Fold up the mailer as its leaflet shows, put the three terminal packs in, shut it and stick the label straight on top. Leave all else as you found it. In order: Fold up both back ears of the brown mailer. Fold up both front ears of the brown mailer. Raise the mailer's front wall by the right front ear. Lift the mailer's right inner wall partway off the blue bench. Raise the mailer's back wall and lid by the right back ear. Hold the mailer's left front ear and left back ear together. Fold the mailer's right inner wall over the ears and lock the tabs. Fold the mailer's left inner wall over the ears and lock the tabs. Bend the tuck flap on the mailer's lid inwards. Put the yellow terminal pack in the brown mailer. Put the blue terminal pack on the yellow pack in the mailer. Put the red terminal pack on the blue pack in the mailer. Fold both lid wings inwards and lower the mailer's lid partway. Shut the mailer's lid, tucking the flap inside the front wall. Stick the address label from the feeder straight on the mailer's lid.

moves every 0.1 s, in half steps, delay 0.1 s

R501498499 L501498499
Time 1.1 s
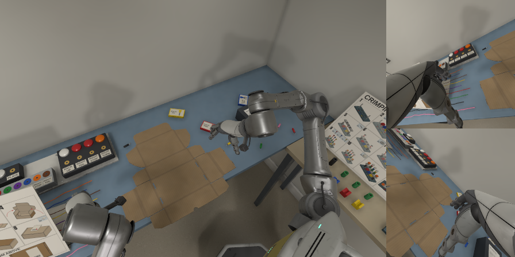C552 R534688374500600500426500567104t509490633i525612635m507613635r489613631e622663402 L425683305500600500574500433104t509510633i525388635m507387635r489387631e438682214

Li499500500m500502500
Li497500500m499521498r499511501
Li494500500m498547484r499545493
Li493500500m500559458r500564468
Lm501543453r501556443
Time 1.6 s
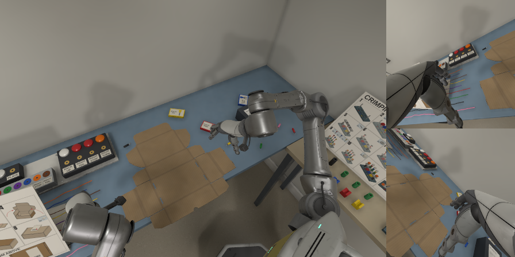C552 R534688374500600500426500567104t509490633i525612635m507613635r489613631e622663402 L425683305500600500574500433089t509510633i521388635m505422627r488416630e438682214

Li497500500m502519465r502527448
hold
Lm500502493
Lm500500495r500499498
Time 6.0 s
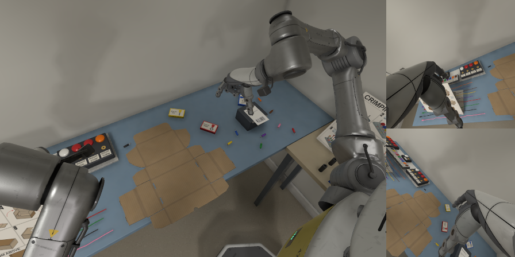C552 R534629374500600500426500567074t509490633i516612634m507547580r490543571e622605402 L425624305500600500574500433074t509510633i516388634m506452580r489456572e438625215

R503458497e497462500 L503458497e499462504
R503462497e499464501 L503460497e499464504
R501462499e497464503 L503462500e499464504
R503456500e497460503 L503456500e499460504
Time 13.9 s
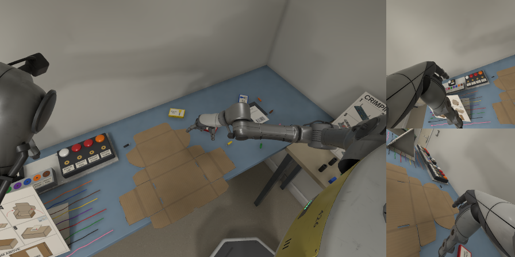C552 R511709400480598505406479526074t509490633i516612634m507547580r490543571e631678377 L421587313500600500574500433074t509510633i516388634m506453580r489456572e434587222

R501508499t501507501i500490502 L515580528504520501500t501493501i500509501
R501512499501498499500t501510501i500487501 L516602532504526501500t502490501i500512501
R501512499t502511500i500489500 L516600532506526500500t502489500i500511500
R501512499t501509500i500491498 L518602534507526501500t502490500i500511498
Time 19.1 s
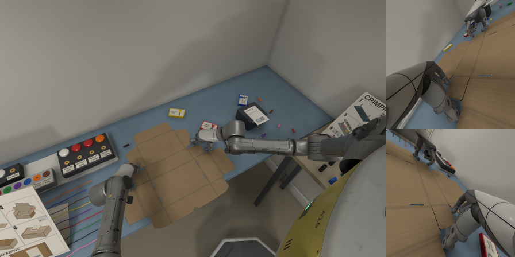C552 R512735400480598506406480526027t515521622i516581624m507547580r489543571e629685367 L438735358505598520474520406027t515479621i517419623m506453580r489456571e454661248

E452518
E421530
Lt500501502 E404537
E407536
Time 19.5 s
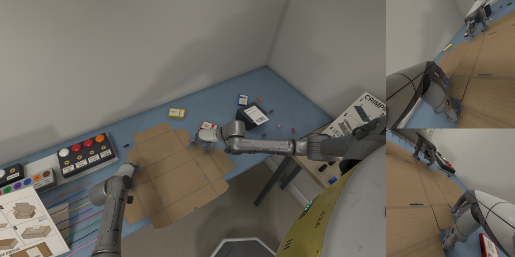C552 R512735400480598506406480526027t515521622i516581624m507547580r489543571e629685367 L438735358505598520474520406027t515479621i517419623m506453580r489456571e454661248

Rt499497502 E433526
hold
Rt499496502
hold
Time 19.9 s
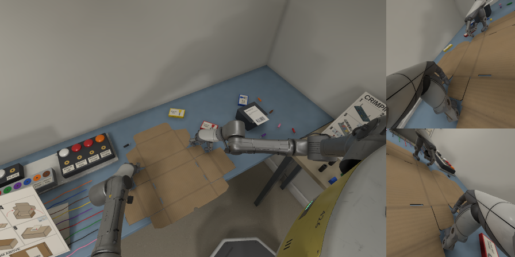C552 R512735400480598506406480526027t515521622i516581624m507547580r489543571e629685367 L438735358505598520474520406027t515479622i517419623m506453580r489456571e454661248

hold
Lt500502502
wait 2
Rt499495502 L502504499
R502504501
R497502497 L510502503
R488502492 L517502507
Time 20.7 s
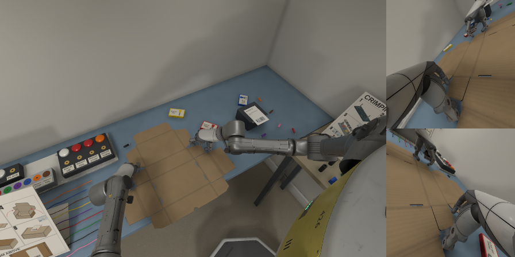C552 R512735400480598506406480526027t515521622i516581624m507547580r489543571e629685367 L439735358505598520474520406027t515480622i517419623m506453580r489456571e454661248

R488504490t499496501 L519504507
R493504494 L512504503
R497498495t500500501 L510498501
R500490494t500502501 L509490498
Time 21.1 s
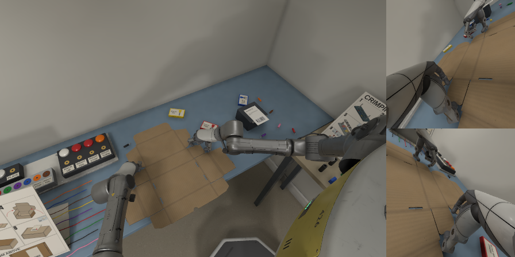C552 R510734399481598506406480526032t514516623i516581624m507547580r489543571e628685367 L440734360505598519474520406030t514482623i517419623m506453580r489456571e454661248

R498480493t501503500 L510480501t501497500
R495470495t501505499 L510470501t501496499
R490464491t501507499 L515464504t501494498
R485462487t502509499 L519464507t501493498
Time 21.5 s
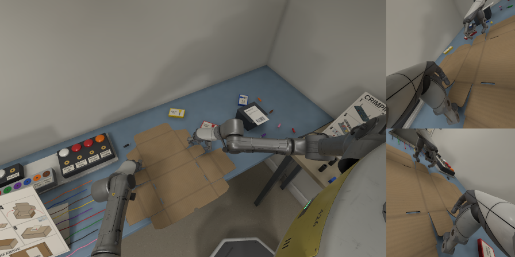C552 R509731399481598506406480526035t513513624i516581624m507547580r489543571e628685368 L441731360505598520474520406033t514485624i517419623m506453580r489456571e453660247

R479464486t502510498 L524466511t502491498
R475468485t502512498 L530470512t502489498
R468474481t502514498 L535474516t502488498
R465480478t503515498 L538480519t502487499
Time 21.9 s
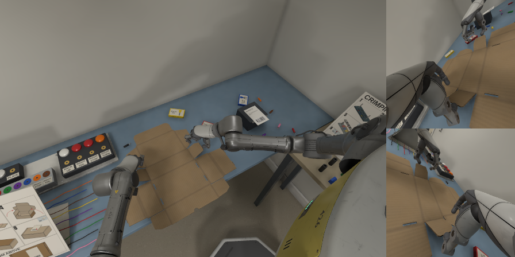C552 R506724397481598506405480526035t513513622i516581624m507547580r489543571e625684370 L444723362504598520473520406033t514486622i517419623m506453580r489456571e452659246

R457484476t502513499 L543486524
R448492471 L550494529
R449502473 L550502529
R459508474t500501500 L544508523t500500501
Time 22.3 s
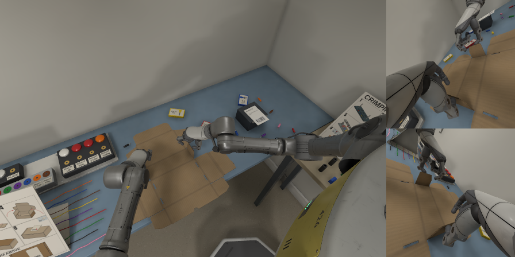C552 R496721392481598505406480526021t516527621i516581624m507547580r489543571e617686368 L454720367505598519474520406022t516474621i517419623m506453580r489456571e454661248

R468518474t500499501 L543518518t500501501
R469526477t499497501 L537528515t500503501
R476538483t499496501 L530538512t499503501
R486546492t499495501 L516546509t499504500
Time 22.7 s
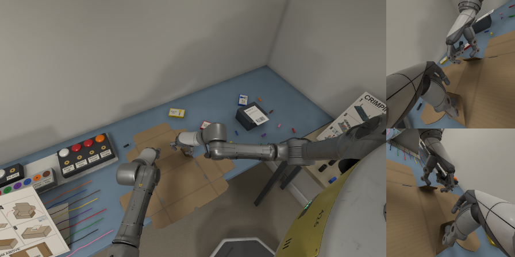C552 R489725387480598506406480526022t516526622i516581624m507547580r489543571e609688364 L462725371505598520474521406023t515475622i517419623m506453580r489456571e458665252

R495536496t499495501 L508536502t499504500
R501514498t499495501
R510468501 L494468492t499503500
R519422505t499497500 L485422486
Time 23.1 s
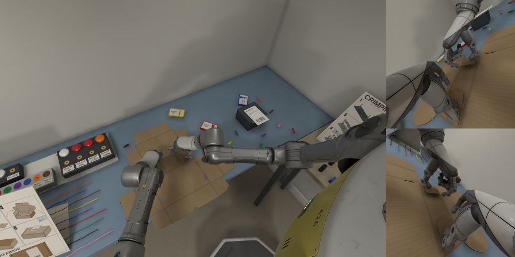C552 R487731387481598506406480526026t515522622i516581624m507547580r489543571e607690361 L463731372505598520474520406026t515478622i517419623m506453580r489456571e462668254

R540412492499498502500 L486412461
R562436470500496500500 L495438430500504500500
R582470450500496500500t500501500 L502470403500506500500
R593492437500494500500 L508492390501506498500t500499500
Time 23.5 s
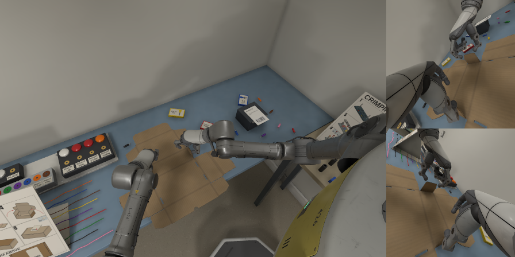C552 R497716384480598506405479525029t514519622i516581624m507547580r489543571e615688365 L461716362505598520473521406028t515480622i517419623m506453580r489456571e455663244

R598506432498494499500 L508506382501506498500
R600510432499494498500 L508510382499508498500
R597514434499492498500 L508514384498508499500
R595518435 L508518384498506499500
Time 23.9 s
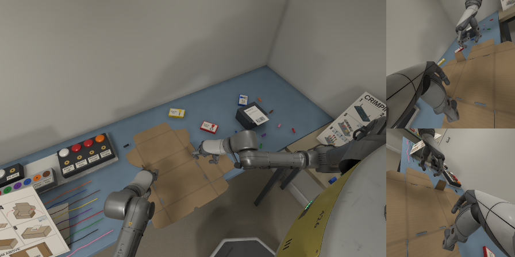C552 R515717371479598505405479522028t515520623i516581624m507547580r489543571e635689357 L462717341506598520469521407028t515480622i517419623m506453580r489456571e453661222

R585536443500496500500 L508534398
R572554452 L505554416501504498500
R548552468498498499500 L504552443
R526532482 L502532469498500499500
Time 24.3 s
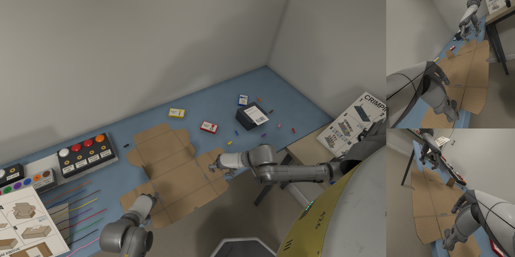C552 R532724360479598505404479518028t515520623i516581624m507547580r489543571e653687345 L463724320507598520466521408027t515480622i517419623m506453580r489456571e455657204

R510514494 L503514488
hold
hold
hold
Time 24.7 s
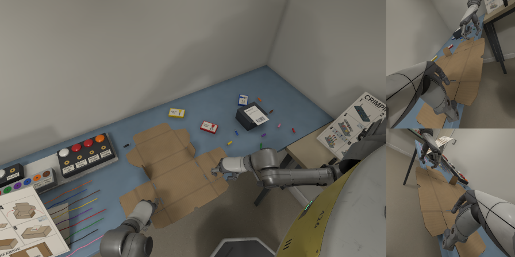C552 R535728357480598504404479518028t515520623i516581624m507547580r489543571e656686342 L463728316507598519466521408027t515480622i517419623m506453580r489456571e456657201

R504512501 L502512499
R505526504500498500500 L502526501
R503534503 L504532501
R501530502 L504530501
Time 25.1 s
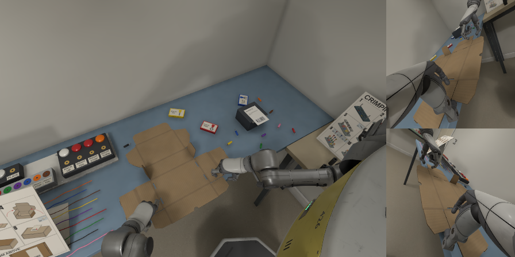C552 R536732358480598503404479517028t515520623i516581624m507547580r489543571e657686341 L463732316507598520466521408027t515480622i517419623m506453580r489456571e456658202

R493518496 L512518503500498500500
R486504490 L519504507
R490498491
L508496502
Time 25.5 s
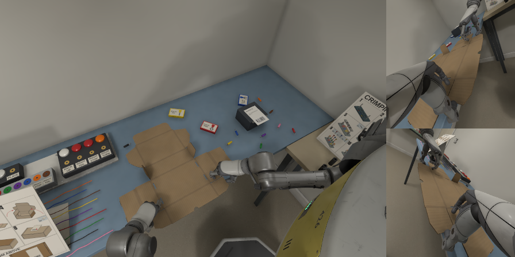C552 R534735357480598503404479517030t514519623i516581624m507547580r489543571e655687340 L465735317507598519467521408029t515481622i517419623m506453580r489456571e458661203

R499492498 L506490502
R497482497t501505499 L506480502t501496500
R495472495 L508474502t501495500
R494468492t501507499 L511468505t501494500
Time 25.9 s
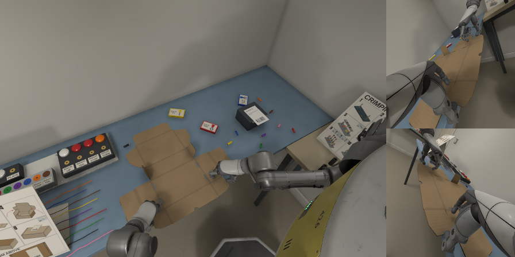C552 R533733357480598503404480517032t514516623i516581624m507547580r489543571e654687341 L466733317507598519467520408031t514483623i517419623m506453580r489456571e458661203

R490466491 L514466508
R484466489500500500500t501508499 L520464510t501492499
R479466486t502509499 L525466513t502491499
R476468483 L529470514
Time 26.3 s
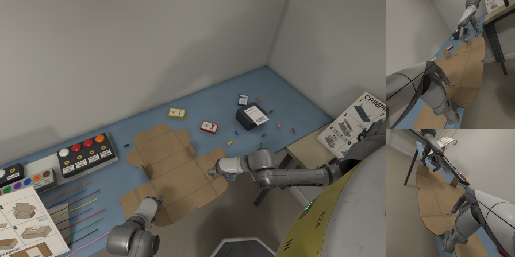C552 R531726355480598504403480517032t514516622i516581624m507547580r489543571e653688342 L468726319506598519467520408032t514484623i517419623m506453580r489456571e458660202

R472476482t502510499 L533474517t502490498
R466480480t502510499 L538480521t502490499
R457486475 L546488528t502490499
R450496471t501507501 L552496531
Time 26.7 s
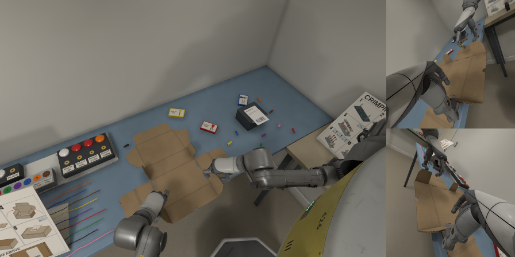C552 R525720352480598504403480517025t515523621i516581624m507547580r489543571e646690343 L474720322506598519467520408025t515477621i517419623m506453580r489456571e459662204

R454502472t500502501 L548502528t500497500
R463510475t500500501e462514487 L544510521t500500501
R469522477t500498501 L539522517t500501501
R470532479t499497501 L536532518t499503501
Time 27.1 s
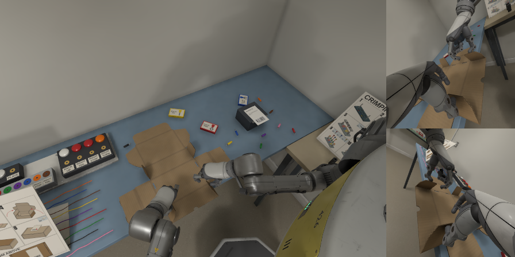C552 R516721347480598504403480517022t516526622i516581624m507547580r489543571e636695339 L482722327507598519467520408021t516473621i517419623m506453580r489456571e464670208

R479542486t499496501 L525542513t499504501
R490546493t499496500 L513544506t499504501
R499530496t499496500 L506530502t499504500
R502502499 L502504499
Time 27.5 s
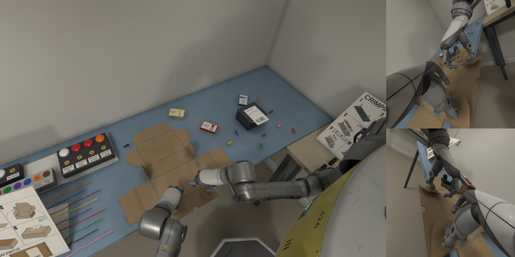C552 R511731344480598503403480517026t515523622i516581624m507547580r489543571e632696335 L488731330507598519467520408025t515477622i517419623m506453580r489456571e469676212

R514456502t500497500 L493458494t499503500
R523418506502496501500t500502500i500498500 L487420494499502502500t500504500i500499500
R535418508507484498500t501505500i501495500 L490416514490508506500t499506503i500496503
R542440507511472497500 L496438538481512507500t499506505i500492506
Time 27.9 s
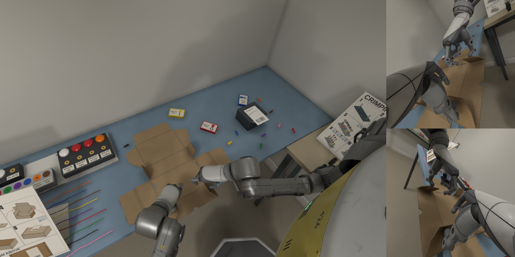C552 R514723345480598504403479516028t515520622i516581624m507547580r489543571e634695338 L486723329506598519466520408028t515480622i517419623m506453580r489456571e466673211

R543464508514464496500t501505500i501495500 L500464560478516511500t498509509i500490509
R543482508514462494500t501504500i501496500 L503486569476518512500t499505506
R540490505514464494500t500504499i500495499m500500499 L507502572474518511500t499506504
R539494503514464496500t500501500i500499500m500499500 L506518568476518512500t500500501
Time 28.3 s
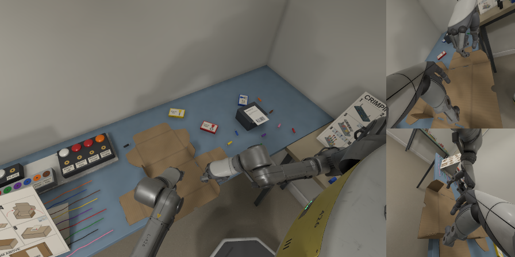C552 R522714346481598509402482492018t516526622i518575624m507547580r489543571e640688354 L485715340501600504456504410043t512490630i516408632m506453580r489456571e456666230

R537506502514466496500t500503499i500497499m500499500 L505550547483514508500
R532516503511470497500t500500501i500500501m500500501 L503578526492506506500
R521512500507482498500 L502580507497502503500
Rt500499500 L501562498
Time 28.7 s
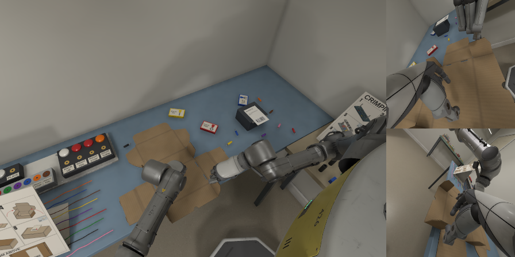C552 R530716348481597515407487465014t516529622i518572623m507546580r489543571e646679367 L486727350494599490448489416043t512490632i516408633m506453580r489456571e457665249

L499544496
L499532496
L498534493
hold
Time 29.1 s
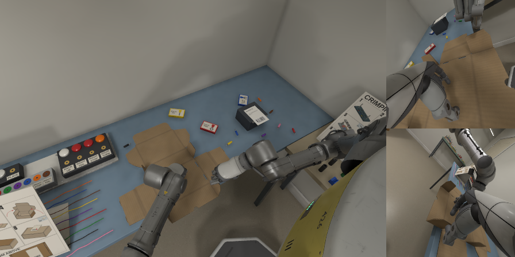C552 R531716347481597515407488464015t516528622i518573624m507547580r489543571e647678368 L487732351495600494447492416041t512490631i516411631m506453580r489456571e460667250

L494532490i500495502
R498500501 Li499494503
Li499493503
Li499492503
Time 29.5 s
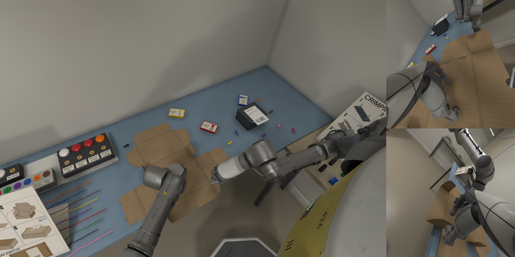C552 R531716347481597515407488464015t516528622i518573624m507547580r489543571e646678368 L487733352496600495447494416041t512490631i517412631m506453580r489456571e460668249

Li499491503
Li499490503
R498500501 Li499489503
R496500501 Li499488502
hold
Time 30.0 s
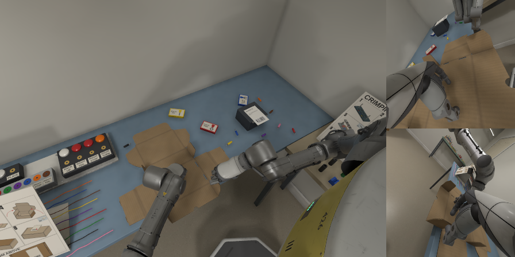C552 R530716347481597515407488464015t516528622i518573624m507547580r489543571e646678369 L486732352496600496447494416041t512490631i517412633m506453580r489456571e460668249

L496534491i498487501
Li498486501
hold
R498504501 Li498485501
R498510501 Li498484500
R496518501
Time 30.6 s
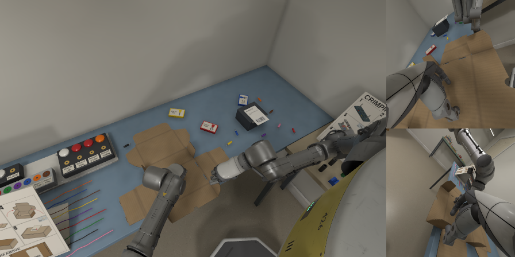C552 R530716347481597515407488464015t516528622i518573624m507547580r489543571e646678369 L486732351497600496447495416041t512490631i516412633m506453580r489456571e460668249

R496526501 Li499483500
R494530500500498500500
R496532499 Li499483500
R496524499500500500500 Li498482500
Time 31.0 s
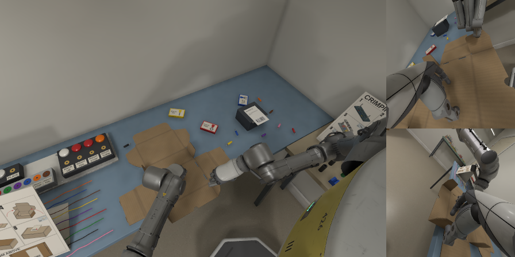C552 R529721347481597515408488464015t516528622i518573624m507547580r489543571e646679367 L486732351496600496447495416042t512490631i516410633m506453580r489456571e460668249

R498512501
Li498482499
Li498481499
R499500502t500503500i500496499
Rt501504500i501494499 Li498481500
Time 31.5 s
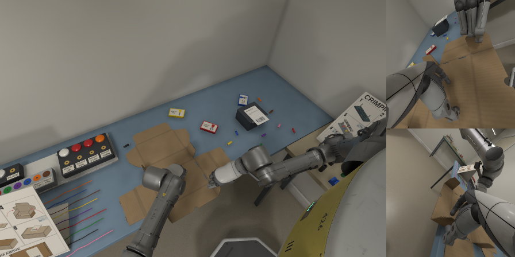C552 R529724347481597515408488464015t516528622i518573624m507547580r489543571e645680366 L486732351496600496447494416042t512490631i516410632m506453580r489456571e460668249

Ri501494500
Rt501504500i501495500 Li498480500
Rt500504500i500495500
Rt500504500i500495500
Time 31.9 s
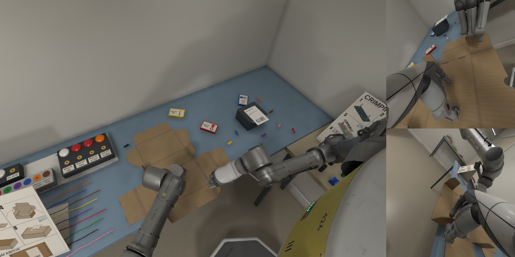C552 R529724347481597515408488464009t517532622i519568624m507547580r489543571e646680366 L486732351496600496447494416042t512490631i516410632m506453580r489456571e460668249

Rt500504500i500495500 Li498480499
Rt501504500i501495500
Rt501504501i501495500
Rt501504501i501495500
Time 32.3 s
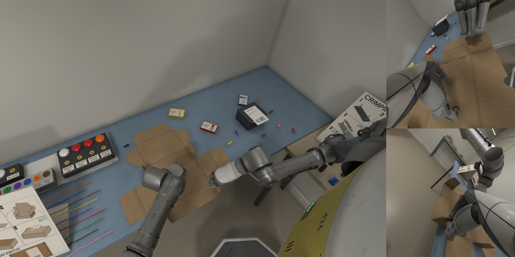C552 R529724347481597515408488464001t517537622i519562624m507547580r489543571e645680366 L486732351496600496447494416042t512490631i516409633m506453580r489456571e460668249

Rt500504501i500495500 Li498480499
Rt501505500
R493496509498500499500t500504498i500497498 Li498479499
R483488518495500496500t501511495i502490494m500500497r500501498
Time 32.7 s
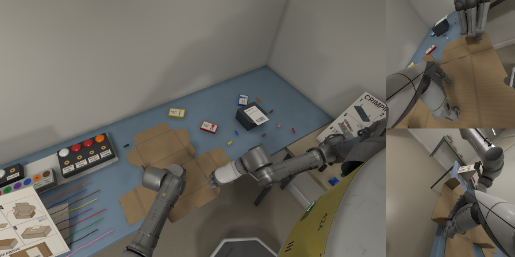C552 R529724347481597515408488464000t518541623i519557625m507547580r489543571e646680366 L486732351496600496447494416042t512490631i516409632m506453580r489456571e460668249

R474484526493500496500t502517492i504484489r500500497
R470484531493500496500t502519491i504482488m500500496r500500497
R472486534493500496500t502519491m500500497r500500497
R473488536493500496500t502520491m500500497r500500497 Li500485499
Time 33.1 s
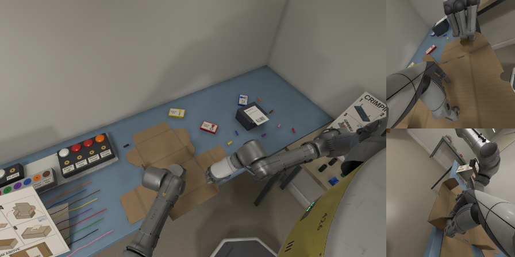C552 R525722351484598511407489464000t518542622i520556624m507547578r489543568e640678372 L486732351496600496447495416045t512490631i515404632m506453580r489456571e460668249

R475492539492500498500t502520491i504482488m500500497r500500497 Li502489500
R475498539492500498500t502520491m500500497r500500497 Li503491500
R475506539492500498500t502520491m500500497r500501497 Li504494501
R477514539492502498500t502520492m500500497r500501497 Li505496501
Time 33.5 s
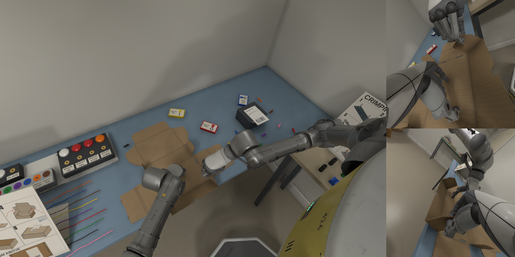C552 R520720357487599506407490464000t518541622i520556624m507547574r489544565e635674380 L486732351496600497447495415047t512490631i513399632m506453580r489456571e460668248

R477522537493502496500t502520492m500500497r500501497 Li505498501
R480528534493502496500t502520492m500500497r500501498 Li506500502
R483534531493500496500t502520492m500501497 Li506502502
R487540525492500498500t502520492r500502499 Li506503502
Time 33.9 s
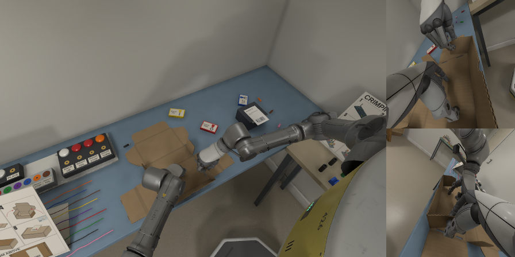C552 R516722363490600501407491465000t518541622i520556624m507547570r489545562e630670385 L486733351496600497448495415047t512490631i513399632m506453580r489456571e460668248

R491534518t501510497i502490495m500501500r500501500 Li505504502
R496520505498502499500t500499500i500499500m500499502r500499500 Li505505502
Ri500501500 Li505506503
R503504497m500499501 Li505507503
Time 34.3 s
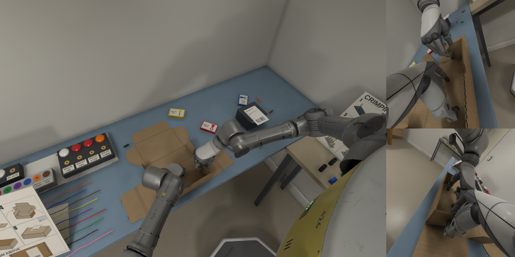C552 R514727368492600497407491465000t518541622i520556624m507548569r489546561e627669388 L486733352496600497448495415046t512490631i515401632m506453580r489456571e460668248

R502500499t500499500i500502500 Li505508503
R500496500t500499500 Li505510502
R501490511t499495500i499506500r500500501 Li505511502
R503480532t498491500i498511500m500500505r500499505 Li505512502
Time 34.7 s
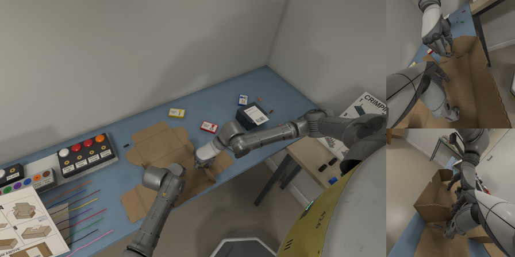C552 R514727368492600497406491466000t518539622i520558624m507547570r489545561e627670387 L486732352496600497448495415046t512490631i515402633m506453580r489456571e460668248

R513476549499506502500t498489500i498513500m500500507r500499506 Li506512502
R530478556499514504500t498488500i498513500m500500507r500499506 Li506513502
R544486552498522508500t498488501i498511500m500500505r500500506 Li506514501
R554494544499528510500t498490501i498510500m500500503 Li505515501
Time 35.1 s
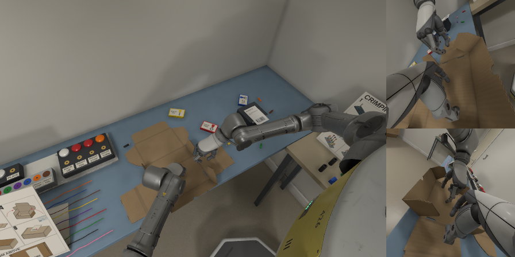C552 R517723377490599497405490470015t516528622i518571624m507547576r489544567e631665390 L486732353496600497448495415045t512490631i516403633m506453580r489456571e460668248

R560498538499532512500t499494500i499506500m500500502r500500503 Li505515501
R564502537499534512500t500498500 Li505516501
R564514530500528508500t500501500 Li505516501
R564532522501516504500t500501500 Li505517501
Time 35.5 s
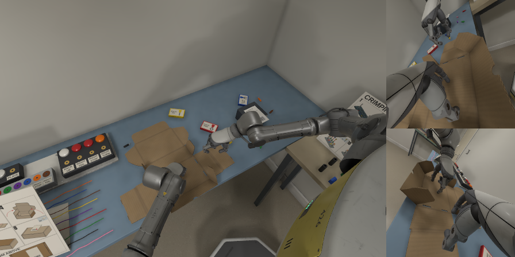C552 R529722386482598499402482492029t514519622i516581624m507547579r489544571e648665382 L486732353496600497448495415045t512490631i516404633m506453580r489456571e460668249

R554534515499508502500m500500501 Li505518501
R533524507 Li505519500
R514510502
Li505520500
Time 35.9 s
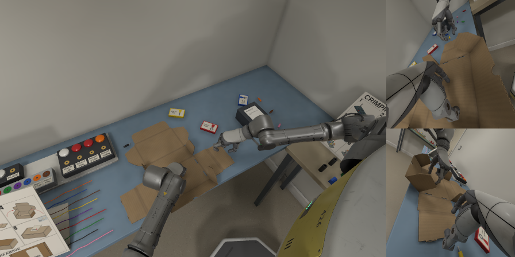C552 R540728390479598500402479500028t515520622i516581624m507547580r489543571e658664377 L486732353496600497448495415045t512490631i516405633m506453580r489456571e461668249

hold
hold
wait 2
R499500496
Li503518501
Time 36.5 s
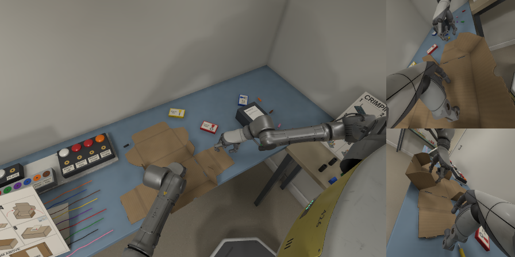C552 R540728390480598500402480500028t515520622i516581624m507547580r489543571e658664377 L486732353496600496448495415043t512490631i517408632m506453580r489456571e460668249

hold
R499498498
hold
R498502499
R496514507502498501500
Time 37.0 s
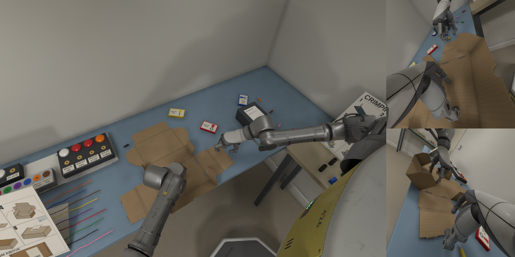C552 R540728390480598500402480500028t515520622i516581624m507547580r489543571e658664376 L486732353496600497448495415043t512490631i516408633m506453580r489456571e460668249

R494526513502496501500 Li504517500
R493530517500496500500
R495530517500496500500
R488518507
